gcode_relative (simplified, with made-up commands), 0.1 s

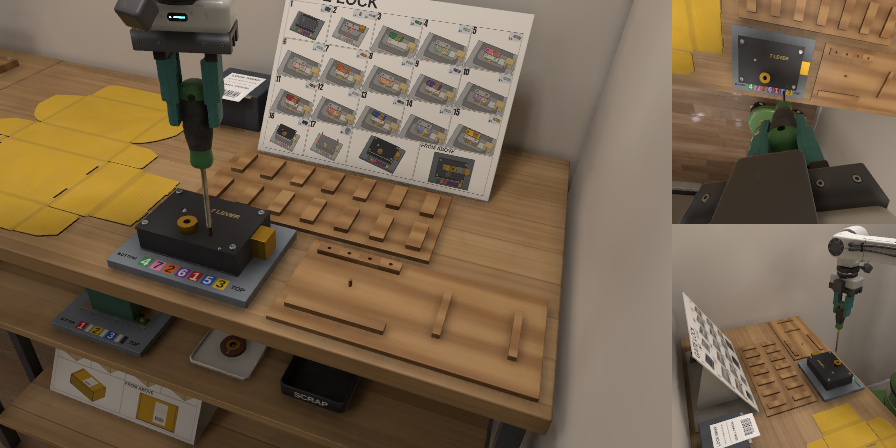R 605 60 1097, 0 0 -100, 40 -92 0, 31. Base. Camera 155 -299 1368, 74 31 -60, 41 -91 4

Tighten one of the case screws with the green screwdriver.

G91 G1 X1.9 Y-3.7 Z-0.2 A0.1 B0.1 C3.6 S21.7
